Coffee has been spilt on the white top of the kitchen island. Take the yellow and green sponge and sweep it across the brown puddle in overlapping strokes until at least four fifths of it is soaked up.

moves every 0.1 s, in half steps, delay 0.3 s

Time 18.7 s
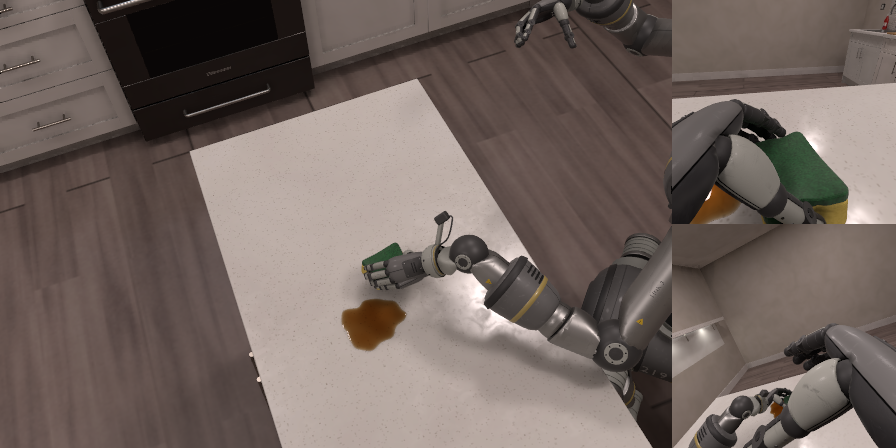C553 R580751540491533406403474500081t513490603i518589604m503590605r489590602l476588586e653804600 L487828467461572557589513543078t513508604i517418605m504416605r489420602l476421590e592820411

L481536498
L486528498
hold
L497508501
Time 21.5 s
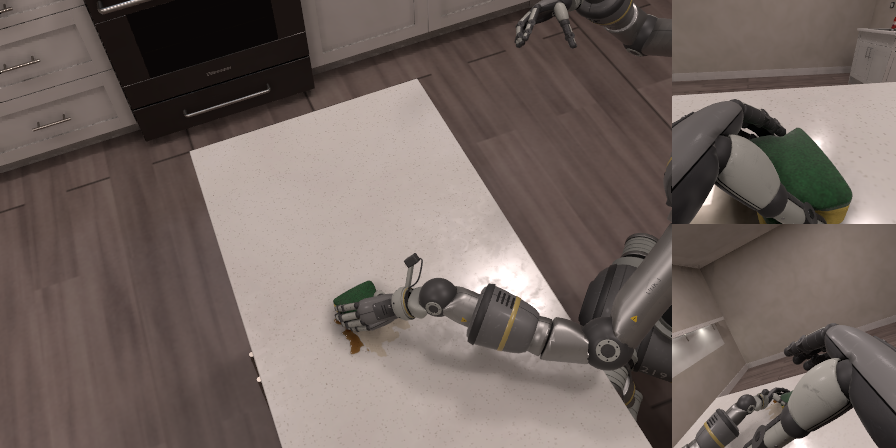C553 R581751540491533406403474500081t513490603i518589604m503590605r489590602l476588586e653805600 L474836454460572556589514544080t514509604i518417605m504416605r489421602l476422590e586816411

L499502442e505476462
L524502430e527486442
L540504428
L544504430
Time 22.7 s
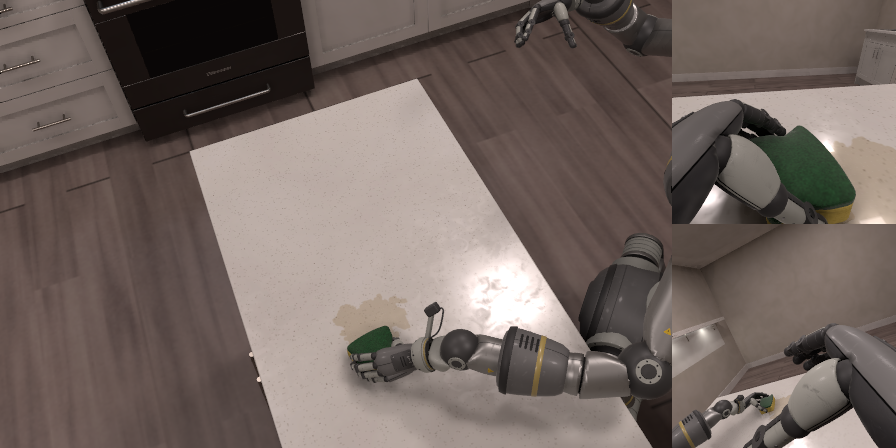C553 R581751540491533406403474500081t513490603i518589604m503590605r489590602l476588586e653805600 L486836421460572556588514544080t514509604i518417605m504416605r489420602l476422590e600802386

hold
hold
Lt499496501i500501500m500499500r500501500l500498500
Lt499502499i500494498m500494499r500493499l500491496
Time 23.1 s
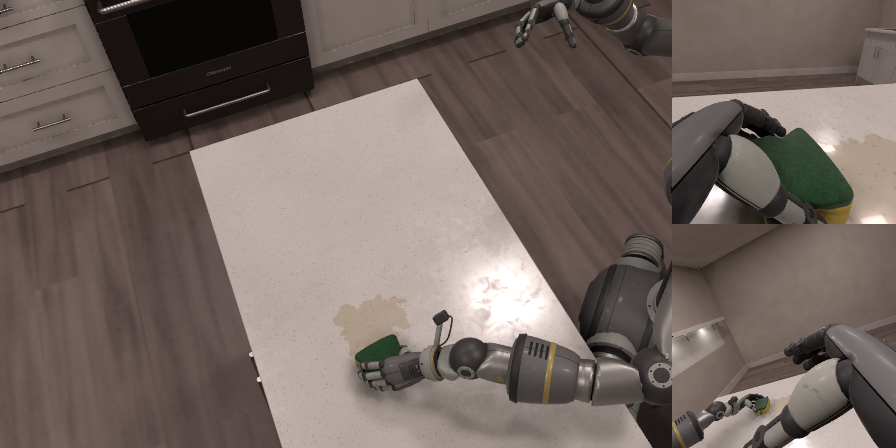C553 R580751540491533406403474500081t513490603i518589604m503590605r489590602l476588586e653805600 L487835418460572557589514544079t514509604i518417605m504416605r489420602l476422590e601800384

Lt499508496i500488495m500488496r500486497l501488494
Lt499509496i500487495m500488496r500486496l501488492
Lt499507496i500490496r501487496
Lt499505497i500496498r500493498
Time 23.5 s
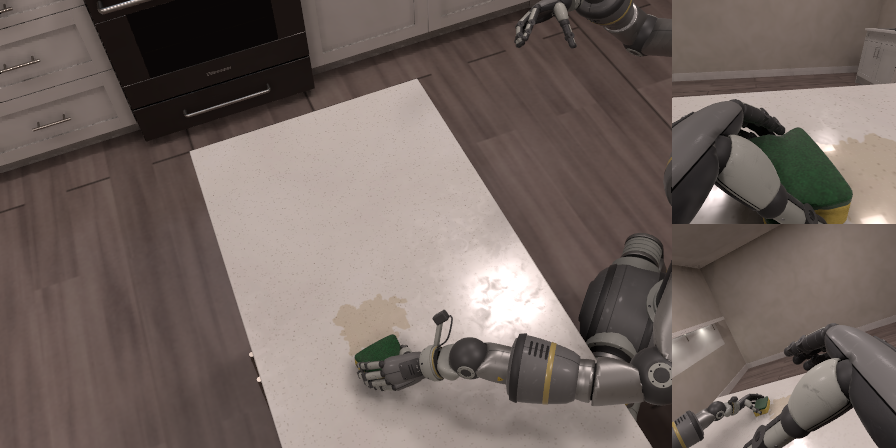C553 R580751540491533406403474500081t513490603i518589604m503590605r489590602l476588586e653805600 L487835418460572557589514544080t514513602i518411603m504410603r489412600l476414587e601800384

Lt499501499r500498500l499496497
hold
L502492496t500503498i500496498m500496497r500497498l499493494
L504476491t499507496i500493495m500492495r500493495l498491491
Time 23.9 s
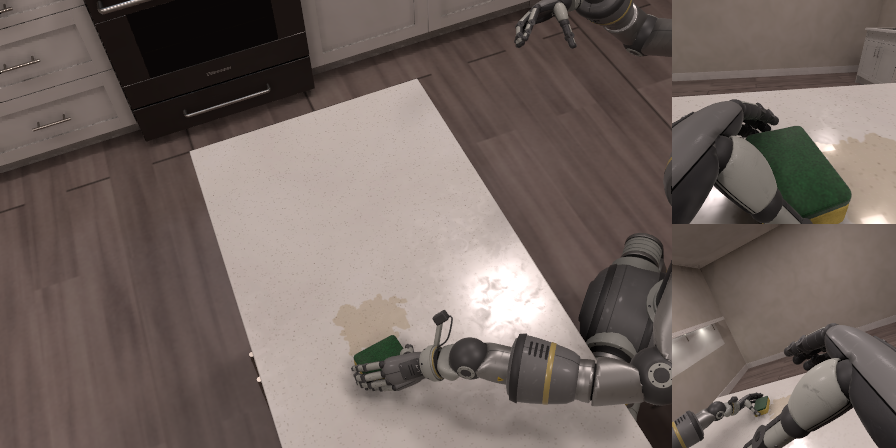C553 R580751540491533406403474500081t513490603i518589604m503590605r489590602l476588586e653804600 L487835418460572556589514544080t512520598i518402599m504402601r489401597l477408583e601800384

L509458480t500510492i500490492m500490492r500491493l497489489
L514444471i500491493m500491493r500493494l498492492
L518434462i500494495r500494495
L523426456t500502497l499497496
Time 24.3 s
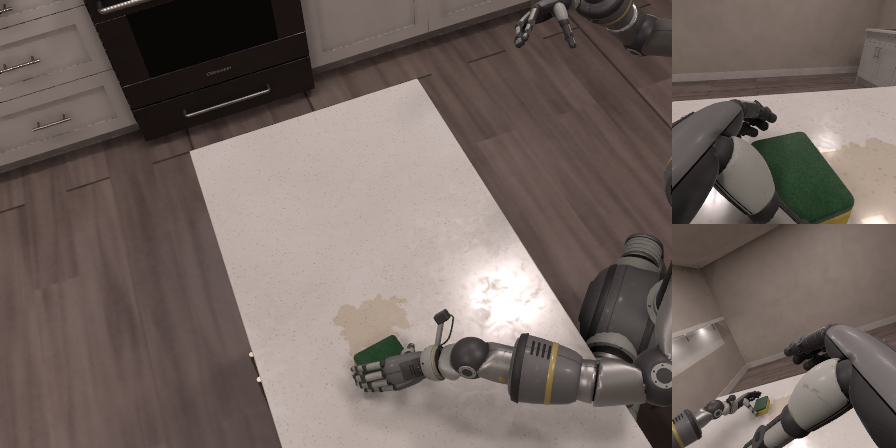C553 R580751540491533406403474500081t513490603i518589604m503590605r489590602l476588586e653805600 L488831416460572556589514544080t512526594i518396594m504395596r489395593l476401577e603797381

L525424452
L522426453
L519440460
L514458471
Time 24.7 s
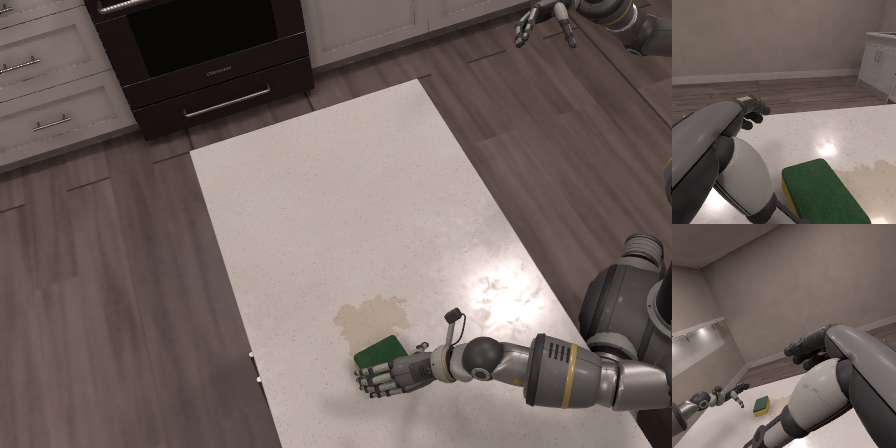C553 R581751540491533406403474500081t513490603i518589604m503590605r489590602l476588586e653805600 L493815407460572556589514544080t512531589i518390590m504389591r489389588l475396571e608788375

L508476484
hold
hold
hold
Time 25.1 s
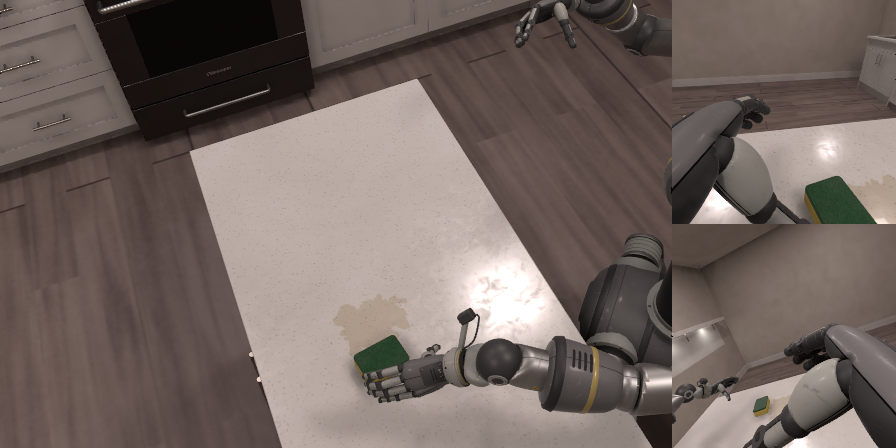C553 R580751540491533406403474500081t513490603i518589604m503590605r489590602l476588586e653805600 L496805400460572557589514544080t512531589i518390589m504389591r489389588l475396572e612788373

L500500500
hold
hold
hold
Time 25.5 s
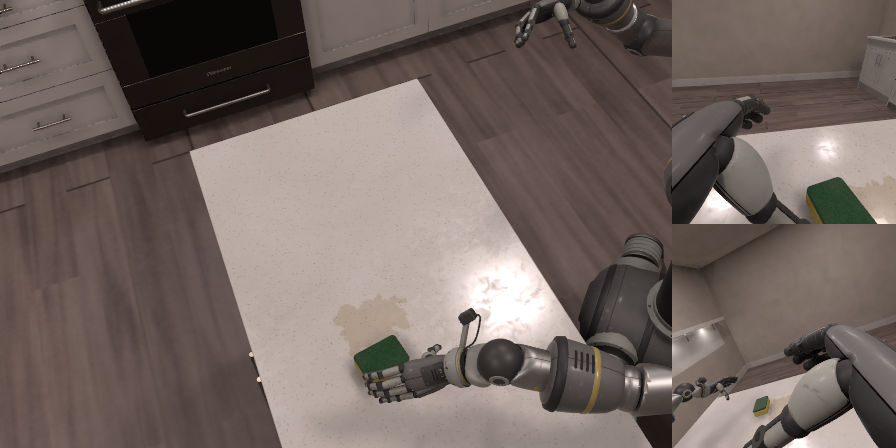C553 R580751540491533406403474500081t513490603i518589604m503590605r489590602l476588586e653805600 L496805400460572557589514544080t512531589i518390589m504389591r489389588l475396572e612788373

hold
hold
hold
hold
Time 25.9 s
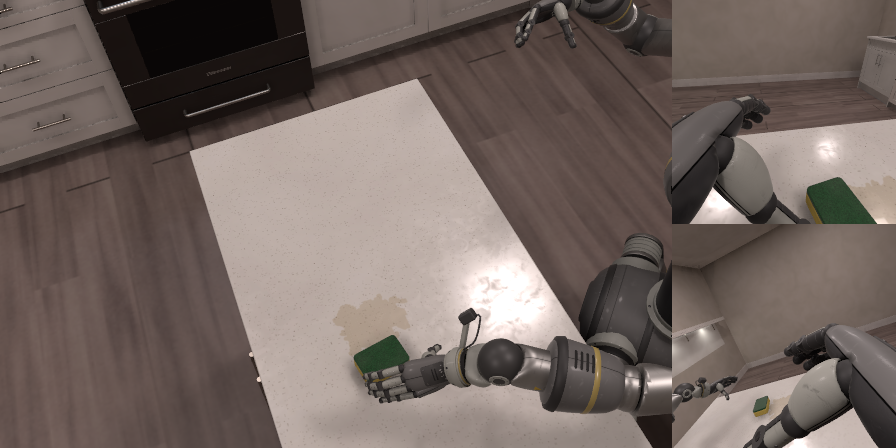C553 R580751540491533406403474500081t513490603i518589604m503590605r489590602l476588586e653805600 L496805400460572557589514544080t512531589i518390589m504389591r489389588l475396572e612788373

hold
hold
hold
hold
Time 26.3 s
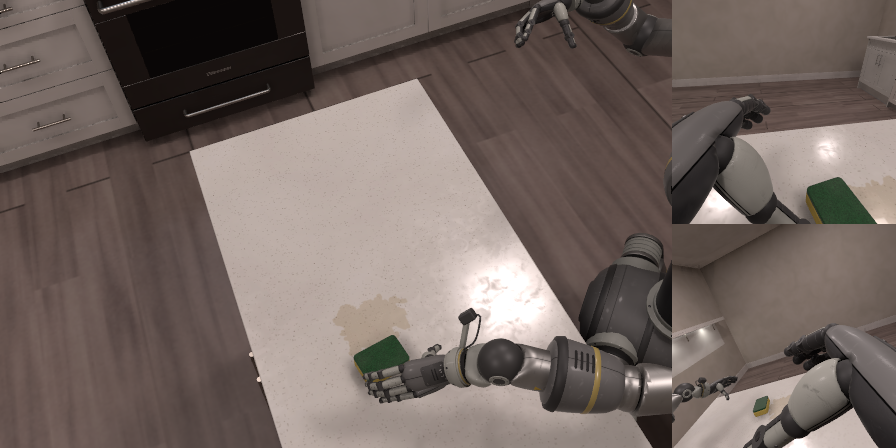C553 R580751540491533406403474500081t513490603i518589604m503590605r489590602l476588586e653805600 L496805400460572557589514544080t512531589i518390589m504389591r489389588l475396572e612788373

hold
hold
hold
